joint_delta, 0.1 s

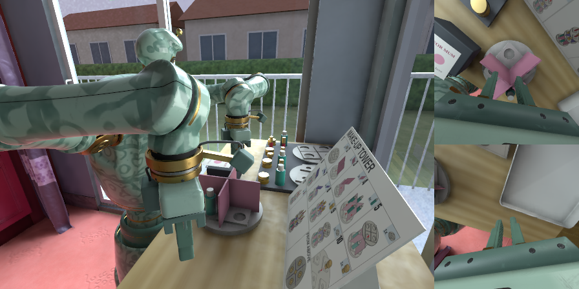R joints 146 58 -124 89 -108 115 -56, 532 -399 212, 0 0 -100, 68 -73 0, 17. L joints 117 10 -89 98 138 -110 -16, 453 -22 155, 0 -1 -100, 64 -77 1, 37. Torso joints 203. Base. Camera 702 -601 469, -44 82 -37, 88 47 -4

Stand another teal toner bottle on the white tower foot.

L478569498511489479443500 B500500500
